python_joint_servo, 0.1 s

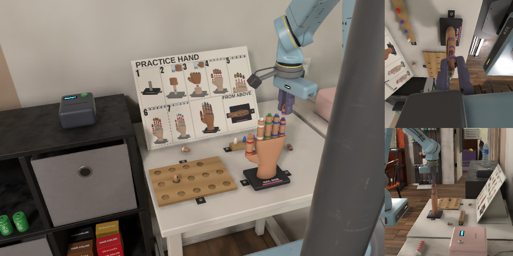R joints -8 9 -20 122 -11 58 46, 425 -63 227, 1 0 -100, -97 -25 -1, 13. Torso joints 472. Base. Camera -216 359 608, 83 -23 -51, -28 -96 -3
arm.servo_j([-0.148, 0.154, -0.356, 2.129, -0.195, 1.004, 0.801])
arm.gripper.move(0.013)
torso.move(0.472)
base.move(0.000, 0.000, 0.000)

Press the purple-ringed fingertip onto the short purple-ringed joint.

arm.servo_j([-0.148, 0.155, -0.355, 2.128, -0.194, 1.004, 0.801])
arm.gripper.move(0.008)
